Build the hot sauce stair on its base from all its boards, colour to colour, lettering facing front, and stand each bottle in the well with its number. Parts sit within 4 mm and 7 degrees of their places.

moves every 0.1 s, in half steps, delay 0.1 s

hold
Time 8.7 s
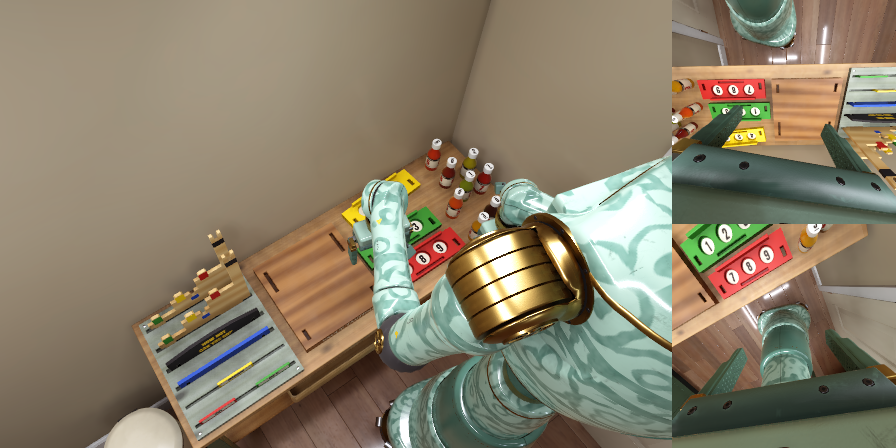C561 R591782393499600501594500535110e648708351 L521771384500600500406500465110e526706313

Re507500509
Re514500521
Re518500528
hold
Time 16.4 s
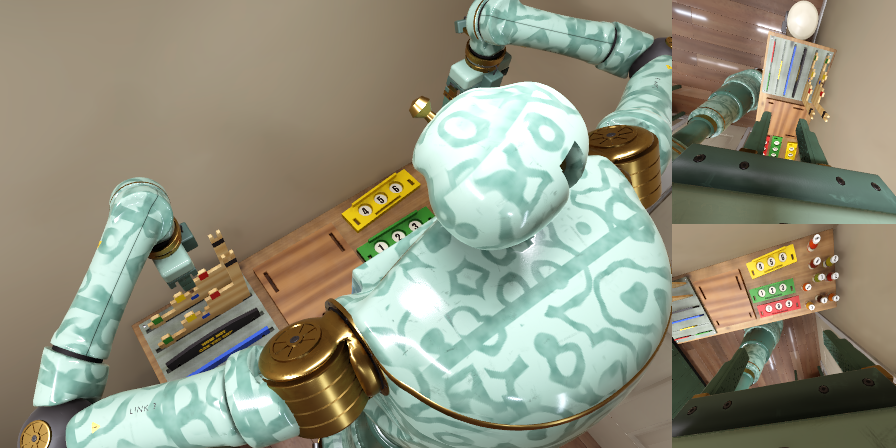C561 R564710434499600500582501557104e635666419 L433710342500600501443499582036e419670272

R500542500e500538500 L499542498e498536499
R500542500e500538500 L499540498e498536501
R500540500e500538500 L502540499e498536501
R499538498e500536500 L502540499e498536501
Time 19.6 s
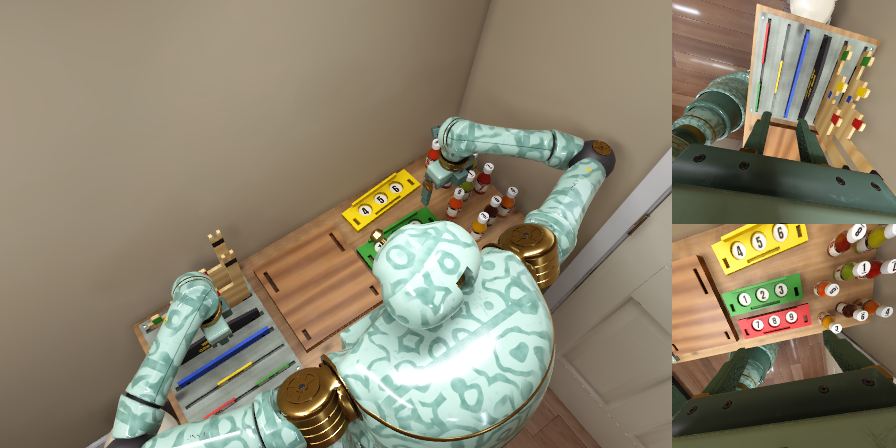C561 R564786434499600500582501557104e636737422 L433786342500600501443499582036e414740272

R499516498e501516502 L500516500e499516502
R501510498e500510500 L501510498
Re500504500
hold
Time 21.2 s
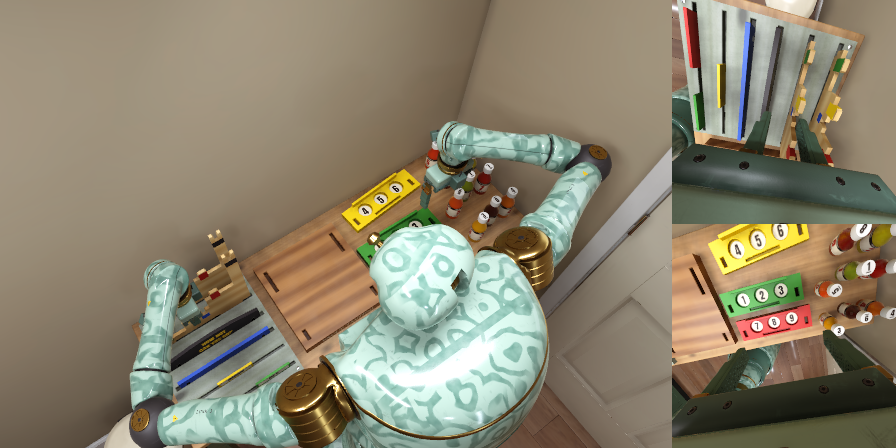C561 R564788434499600500582501557104e636740423 L406817365501600500443500582036e416760293

L476522519
L493506506501500502500
L499500498
L499500498
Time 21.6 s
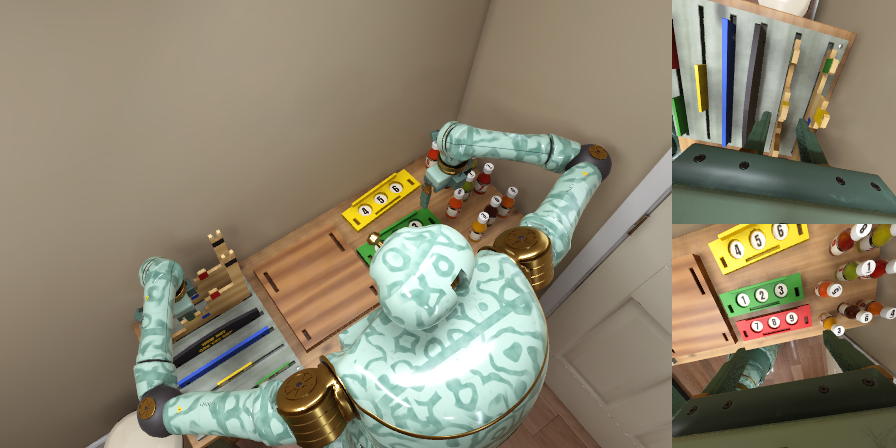C561 R564788434499600500582501557104e636740423 L403820368500600500443500583036e416762296

hold
hold
hold
L500522500
L500546500
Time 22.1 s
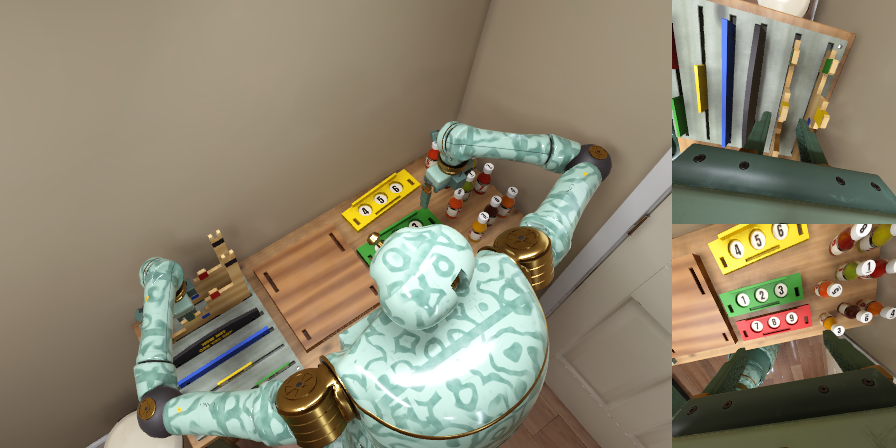C561 R564788434499600500582501557104e636740423 L403822368500600500443500582036e417763297

L500558500
L500560500501498502500
L500552500
L502540499500500500500
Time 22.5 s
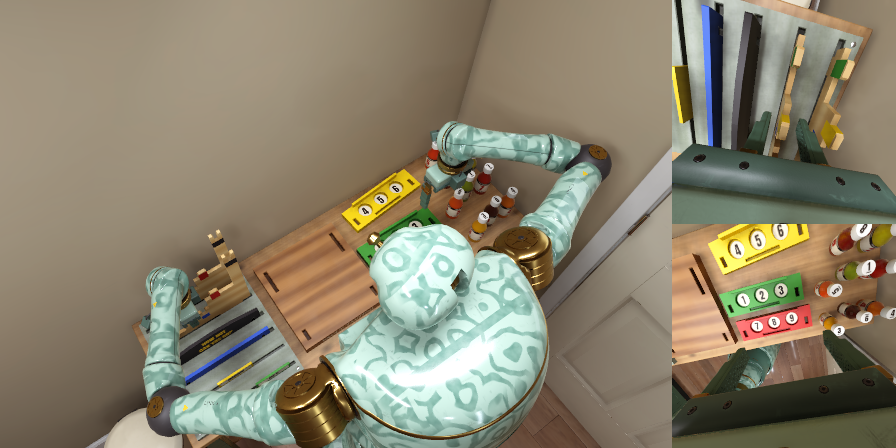C561 R564788434499600500582501557104e636740423 L402834368499600500443500582036e420768298

L500522500
hold
hold
L502498499500500500464
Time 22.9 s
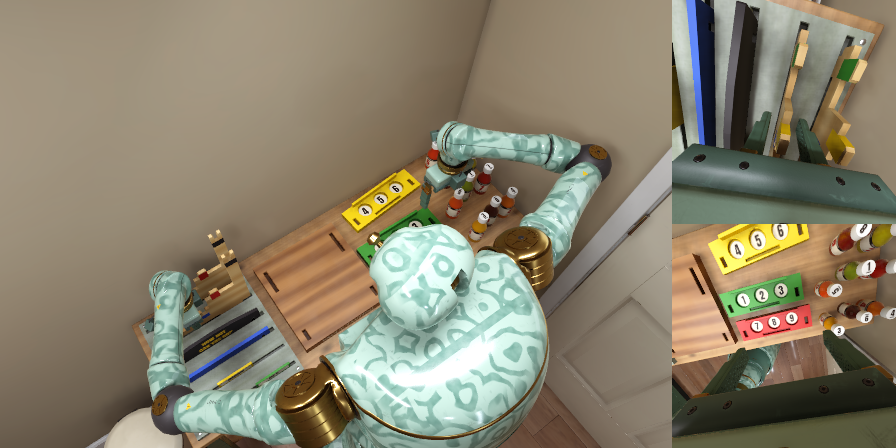C561 R564788434499600500582501557104e636740423 L402837368500600500443500582036e420769299

hold
hold
hold
L500494500
L500472500500496500500
